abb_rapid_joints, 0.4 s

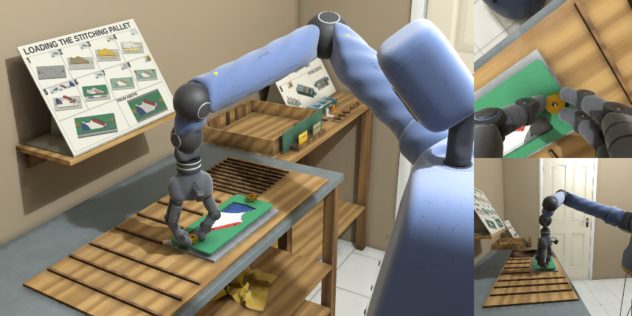R joints 116 33 -111 114 -75 17 117, 695 -131 59, 0 1 -100, 63 78 0, 17, tips 0 -21 176, 15 19 177, -15 19 177. Torso joints 477. Base. Camera -132 906 826, 51 -77 -39, -84 -54 -3
MoveAbsJ [116.2,33.3,-111.1,113.6,-75.5,17.2,117.3], vmax, fine, tool0;
g_MoveTo 17.0;
Set_thumb [0.0,-20.6,175.7];
Set_index [15.2,18.7,177.3];
Set_middle [-15.2,19.0,177.3];
Set_torso [476.7];
Set_base [0.0,0.0,0.0];

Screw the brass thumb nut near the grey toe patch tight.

MoveAbsJ [114.1,33.5,-108.0,113.4,-78.3,16.2,160.3], vmax, fine, tool0;
Set_thumb [0.0,-22.0,175.9];
Set_index [15.2,19.5,177.3];
Set_middle [-15.2,19.8,177.1];
